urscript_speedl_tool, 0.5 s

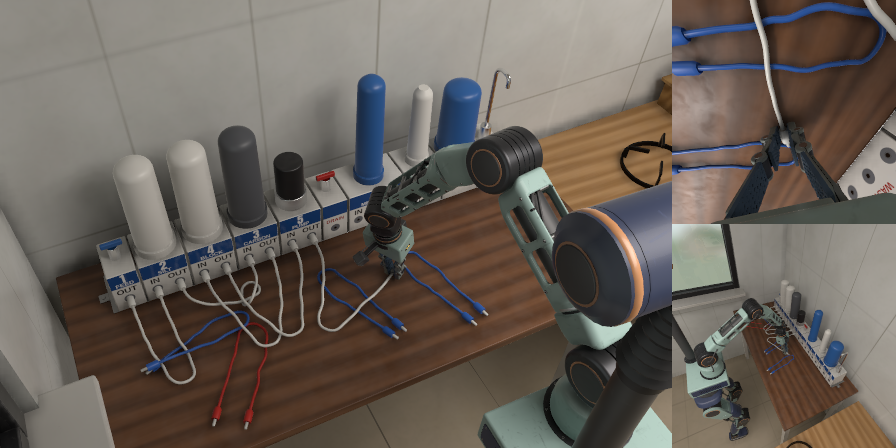R 127 1275 1025, 14 97 21, -82 0 57, 14. Base. Camera 1298, -1 74 68, 100 1 0

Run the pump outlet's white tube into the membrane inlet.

speedl(in_tool([-0.035, 0.018, -0.110, -0.10, -0.02, -0.37]), a=5)
rq_move(255)
set_base([0.000, 0.000, 0.000])
